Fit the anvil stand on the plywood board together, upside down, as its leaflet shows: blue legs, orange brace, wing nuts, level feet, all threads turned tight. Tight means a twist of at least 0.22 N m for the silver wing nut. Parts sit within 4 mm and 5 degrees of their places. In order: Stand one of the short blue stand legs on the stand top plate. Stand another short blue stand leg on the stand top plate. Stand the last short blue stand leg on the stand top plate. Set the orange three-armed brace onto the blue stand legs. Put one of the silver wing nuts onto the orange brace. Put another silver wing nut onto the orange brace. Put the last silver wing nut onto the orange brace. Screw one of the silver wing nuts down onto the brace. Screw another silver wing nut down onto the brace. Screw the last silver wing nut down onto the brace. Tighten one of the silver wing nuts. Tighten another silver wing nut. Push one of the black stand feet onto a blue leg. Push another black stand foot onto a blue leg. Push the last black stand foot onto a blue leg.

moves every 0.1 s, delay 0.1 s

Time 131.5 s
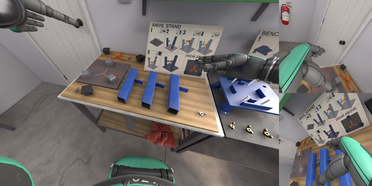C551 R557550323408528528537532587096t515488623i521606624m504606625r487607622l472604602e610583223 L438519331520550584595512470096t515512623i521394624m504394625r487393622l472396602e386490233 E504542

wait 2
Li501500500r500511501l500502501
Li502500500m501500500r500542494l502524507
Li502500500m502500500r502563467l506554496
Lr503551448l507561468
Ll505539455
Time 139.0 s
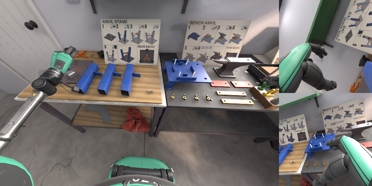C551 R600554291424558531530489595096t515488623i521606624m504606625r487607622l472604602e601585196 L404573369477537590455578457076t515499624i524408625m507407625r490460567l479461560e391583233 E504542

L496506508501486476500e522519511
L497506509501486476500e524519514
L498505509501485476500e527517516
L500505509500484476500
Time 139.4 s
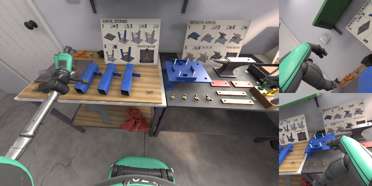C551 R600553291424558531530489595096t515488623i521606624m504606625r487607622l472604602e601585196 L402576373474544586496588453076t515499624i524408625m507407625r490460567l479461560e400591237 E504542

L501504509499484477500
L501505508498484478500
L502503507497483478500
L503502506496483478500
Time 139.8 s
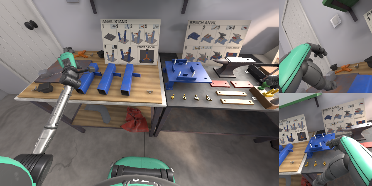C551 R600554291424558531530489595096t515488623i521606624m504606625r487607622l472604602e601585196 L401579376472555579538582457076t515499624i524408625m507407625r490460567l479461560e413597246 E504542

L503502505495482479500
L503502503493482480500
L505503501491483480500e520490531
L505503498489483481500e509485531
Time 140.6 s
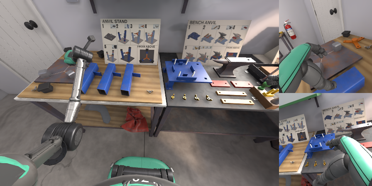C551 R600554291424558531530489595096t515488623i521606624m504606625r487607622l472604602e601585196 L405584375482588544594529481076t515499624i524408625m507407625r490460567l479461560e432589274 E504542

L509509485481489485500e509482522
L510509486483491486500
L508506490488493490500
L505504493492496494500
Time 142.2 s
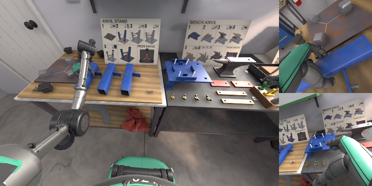C551 R600553291424558531530489595096t515488623i521606624m504606625r487607622l472604602e601585196 L411603367501599513600500496063t515490625i523412625m507413625r490460565l479461559e437585279 E504542

L500512501l500500501
Lt500498500i500503500m500503500
L500508501t500491500i500509500m500509500
Lt500489500i500512500m500512500
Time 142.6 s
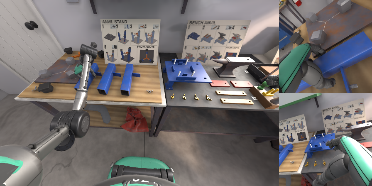C551 R600554291424558531530489595096t515488623i521606624m504606625r487607622l472604602e601585196 L411604368500599513600501496057t515488625i523416625m507416625r490460566l479461560e437585280 E504542

Lt500489500i500512500m500512500
L500508500t500490500i500498500m500498500
Lt500501500i500501500m499501500
Lt501488497i499508499m499508498r500499500l500500499
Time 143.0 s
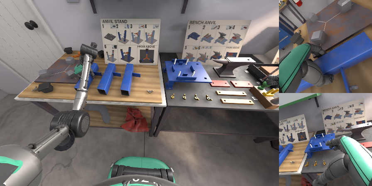C551 R600554291424558531530489595096t515488623i521606624m504606625r487607622l472604602e601585196 L411604368499599513600501496048t515481625i524418626m507418626r490460566l479461560e437585280 E504542

Lt502474492i499518497m499518495r500500497l501500497
Lt503464487i498523495m499522493
L501504500r500500497
L501498501t503462487i498522496m500521494r500500497l501500497
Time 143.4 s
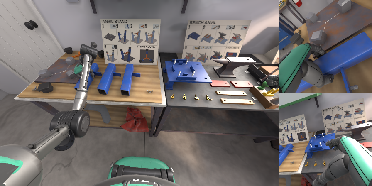C551 R600553291424558531530489595096t515488623i521606624m504606625r487607622l472604602e601585196 L411604368499599513600501496044t516480624i524421625m506421625r490460564l479461557e437585280 E504542

L501487501
L501475500502500500500t503462486r500500497
L501465502505500501500r500500497l500500498
L500461504507500502500
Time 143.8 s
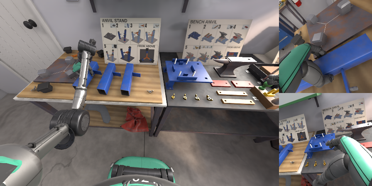C551 R600553291424558531530489595096t515488623i521606624m504606625r487607622l472604602e602585195 L411599367500599514600501496044t515481625i524422626m507422625r491460560l480461554e438584279 E504542

L500468508510500503500
L500477512514500504500t505461485i498520495r499499498l500499499
L501484515517501505500
L502485516518502506500e490507491
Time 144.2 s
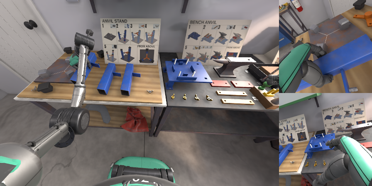C551 R600553291424558531530489595096t515488623i521606624m504606625r487607622l472604602e601585196 L411588374494594533600508496044t514481624i524423626m507422625r490460558l479460552e437584280 E504542

L503485515519504505500t506461486r500499499l500499499e484507490
L504485514519505503500e488508489
L506486513518507502500e493509489
L508486513518508502500t508460486r500498499l500499499e494509488
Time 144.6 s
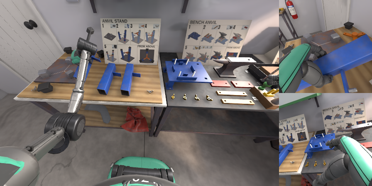C551 R600553291424558531530489595096t515488623i521606624m504606625r487607622l472604602e602585196 L412583381492583555599515492044t513481624i524423625m507422625r490459557l478459551e433586277 E504542

L509486511518510501500
L510486509516511500500
L510487506515513499500
L510487504514514497500
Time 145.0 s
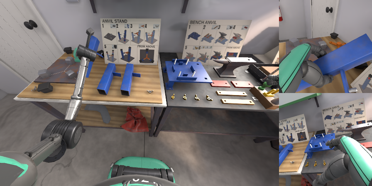C551 R600553291424558531530489595096t515488623i521606624m504606625r487607622l472604602e601585196 L417579387501568574596519481044t513481624i524423625m507422625r490457556l478458551e431590272 E504542

L510488500512515496500
L510486497510516495500
L510485494508516494500t509460486i498519496m499520494e482503486
L510482491506516492500e480500489
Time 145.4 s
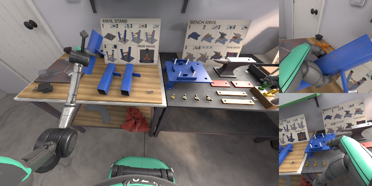C551 R600554291424558531530489595096t515488623i521606624m504606625r487607622l472604602e601585195 L423574388526553581590518460044t512481624i524423625m507422625r490457556l478458551e424594264 E504542

L511479487502516490500e481498492
L512476484499515489500t510460486e483496496
L515475481496514488500e485493500
L517474478492513488500
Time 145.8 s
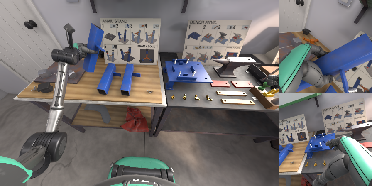C551 R600553291424558531530489595096t515488623i521606624m504606625r487607622l472604602e601585196 L429567383548548574582506443044t513481624i523423625m506422625r490457556l478458551e419593261 E504542

L518474474489512489500
L519475470486510490500t510460485
L520477467484508492500
L519478465483507493500
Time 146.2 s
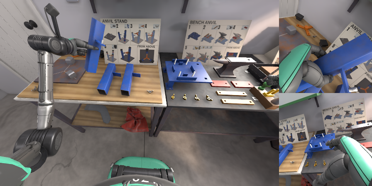C551 R600554291424558531530489595096t515488623i521606624m504606625r487607622l472604602e601585196 L438558371566550556571483432044t514481624i523423625m506422625r490457556l478458551e415589264 E504542

L516481464483506495500
L513484466484504497500
L508488474488502499500e494488510
L504491483492502500500e491490506
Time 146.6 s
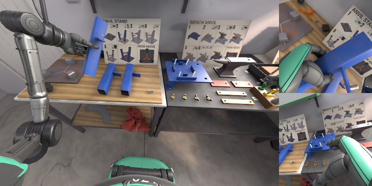C551 R600554291424558531530489595096t515488623i521606624m504606625r487607622l472604602e601585196 L445552356572557539565462435044t516480624i523422626m506422626r490457556l478458551e414584271 E504542

L501495491495501500500e494493503
Li498522495e498497502
Lt506462486
hold
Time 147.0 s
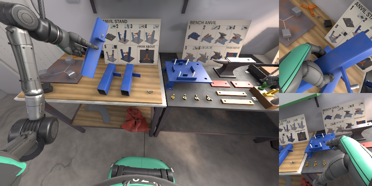C551 R600554291424558531530489595096t515488623i521606624m504606625r487607622l472604602e601585196 L445552354573559536565459436044t517480624i523421626m506422626r490457556l478458551e413582271 E504542

hold
hold
L500495498
hold
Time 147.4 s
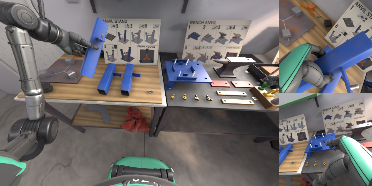C551 R600554291424558531530489595096t515488623i521606624m504606625r487607622l472604602e601585196 L445552354573559536565459436044t516480624i523422626m506422626r490457556l478458551e413582272 E504542

L500495498
L500496498
Lt505462486
hold
B500502500
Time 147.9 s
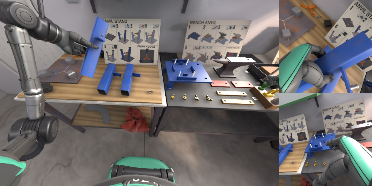C551 R600554291424558531530489595096t515488623i521606624m504606625r487607622l472604602e601585196 L446551354573559536565459436044t516480624i523422626m506422626r490457556l478458551e413582272 E504542

B502507500
B505514500
B507522500
B509530500
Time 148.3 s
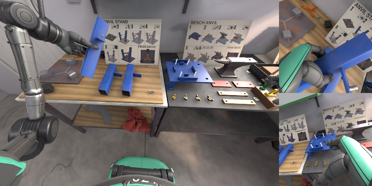C551 R600554291424558531530489595096t515488623i521606624m504606625r487607622l472604602e600585196 L445551354572559536565459436044t515480624i523422626m506421626r490457556l478458551e412582272 E504542

B512538500
B514544500
B516549500
L498497499 B517554501
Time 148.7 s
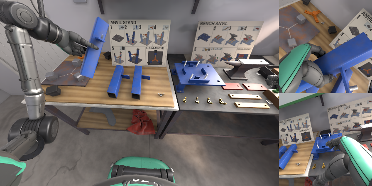C551 R600554291424558531530489595096t515488623i521606624m504606625r487607622l472604602e601585196 L446551354573559536565459436044t515480624i523422626m506421626r490457556l478458551e412582272 E504542

B518559501
B520563500
B521566500
B521567500
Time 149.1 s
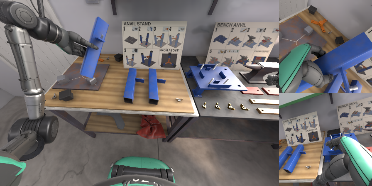C551 R600554291424558531530489595096t515488623i521606624m504606625r487607622l472604602e597585197 L445551354573559536565459436044t515480624i523422626m506421626r490457556l478458551e409582273 E504542

B521568500
B521568501
B521567501
B520564500
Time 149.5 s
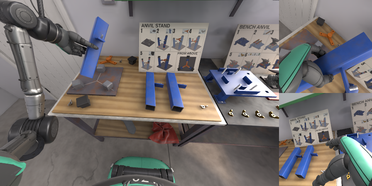C551 R600554291424558531530489595096t515488623i521606624m504606625r487607622l472604602e598585197 L445551354573559536565459436044t515480624i523422626m506421626r490457556l478458551e409582273 E504542

B519562500
B518558500
B517553500
B515547501
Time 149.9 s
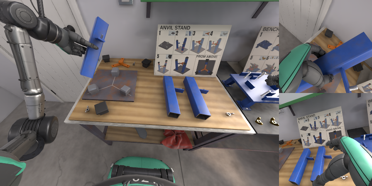C551 R600554291425558531530489595096t515488623i521606624m504606625r487607622l472604602e602585195 L446551354573559536565459436044t515480624i523422626m506421626r490457556l478458551e413582272 E504542

B513542501
B511535500
B509528500
B506520500
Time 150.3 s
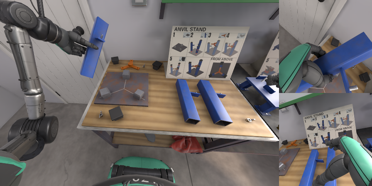C551 R600553291425558531530489595096t515488623i521606624m504606625r487607622l472604602e601585196 L446551354573558536565459436044t515480624i523422626m506421626r490457556l478458551e412582272 E504542

B504512500
hold
hold
hold
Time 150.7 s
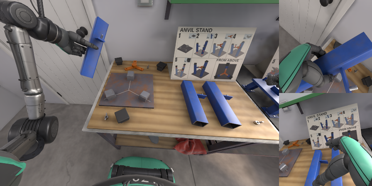C551 R600553291425558531530489595096t515488623i521606624m504606625r487607622l472604602e602585195 L446551354573558536565459436044t515480624i523422626m506421626r490457556l478458551e413582272 E504542

hold
hold
hold
hold
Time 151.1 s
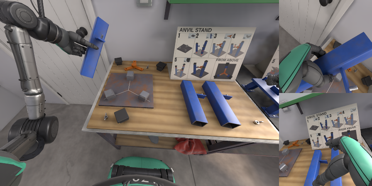C551 R600554291424558531530489595096t515488623i521606624m504606625r487607622l472604602e601585196 L446551354573559536565459436044t515480624i523422626m506421626r490457556l478458551e413582272 E504542

hold
L502498501501501499500
L505500505503502497500
L510503510505505494500
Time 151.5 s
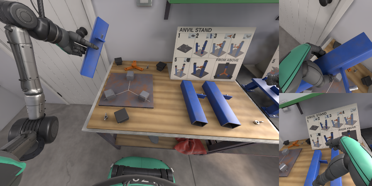C551 R600554291424558531530489595096t515488623i521606624m504606625r487607622l472604602e601585196 L446551354573558536564459435044t515480624i523422626m506421626r490457556l478458551e413582272 E504542

L515504513507507492500
L519505516509508490500
L522505517510509489500
L524505517509510488500
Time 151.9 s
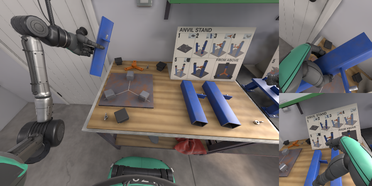C551 R600554291424558531530489595096t515488623i521606624m504606625r487607622l472604602e601585196 L452554360582546533553459426044t514480624i523422626m506421626r490457556l478458551e417586270 E504542

L524503516509510488500i499521495m499521492
L524502515509510488500
L524501514509510487500
L524500513509510487500
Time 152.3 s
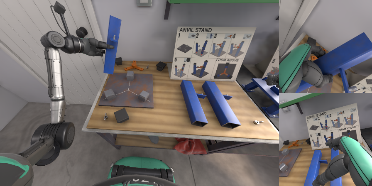C551 R600554291424558531530489595096t515488623i521606624m504606625r487607622l472604602e601585196 L464556369594525523531463412044t514480624i523422625m505421625r490457556l478458551e427591270 E504542

L524500511509510487500e511502502
L524499510509509487500e504500502
L522499509509509487500e502498503
L520498506509509487500e503497503
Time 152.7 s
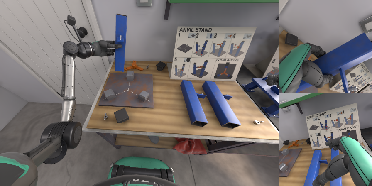C551 R600554291424558531530489595096t515488623i521606624m504606625r487607622l472604602e601585195 L473557373599507512514470406044t513480624i523422625m505421625r490457556l478458551e430591271 E504542

L517500504508508488500e504498503
L513502501506506490500e504499502
L508504500505504493500e503501500
L504503498503502496500e499501499
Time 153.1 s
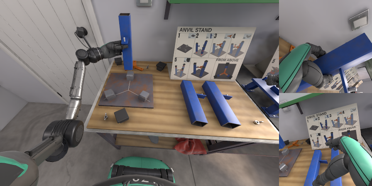C551 R600554291424558531530489595096t515488623i521606624m504606625r487607622l472604602e601585196 L481558376599488499497481402044t513480624i523422625m505421625r490457556l478458551e432590272 E504542

L502503498501501499500e496500499
Le497499499
L500498498
Lt510462486m500521494
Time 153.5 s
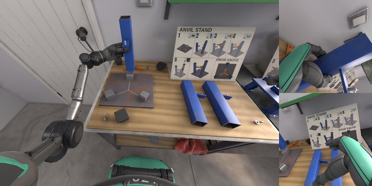C551 R600554291424558531530489595096t515488623i521606624m504606625r487607622l472604602e601585196 L482560376599486497495483402044t512480624i523422625m505421625r490457556l478458551e431590272 E504542

hold
hold
hold
hold
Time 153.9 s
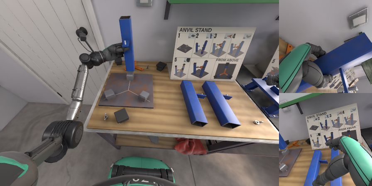C551 R600554291424558531530489595096t515488623i521606624m504606625r487607622l472604602e601585196 L482561376599487497495483402044t513480624i523422625m505421625r490457556l478458551e431590271 E504542

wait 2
L499499497
L499502496499501501500
L499506496498501502500
L500507495499501502500
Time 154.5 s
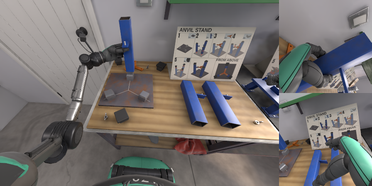C551 R600554291424558531530489595096t515488623i521606624m504606625r487607622l472604602e601585196 L481562375599488497495481402044t514480624i523422625m505421625r490457556l478458551e430591271 E504542

L500507496499501502500
L500504497
L500504497
L500506497
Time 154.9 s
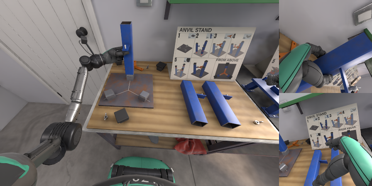C551 R600554291424558531530489595096t515488623i521606624m504606625r487607622l472604602e601585196 L481566374599490496494480402044t514480624i523422625m505421625r490457556l478458551e430592270 E504542

L500510496
L500513496
L500516495
L500515495
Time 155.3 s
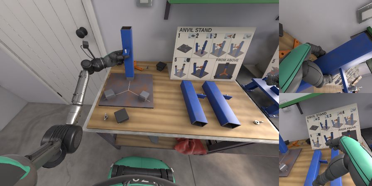C551 R600554291424558531530489595096t515488623i521606624m504606625r487607622l472604602e601585196 L481572373599490496494480402044t514480624i523422625m505421625r490457556l478458551e431593267 E504542

L500511496
L500507497
hold
hold
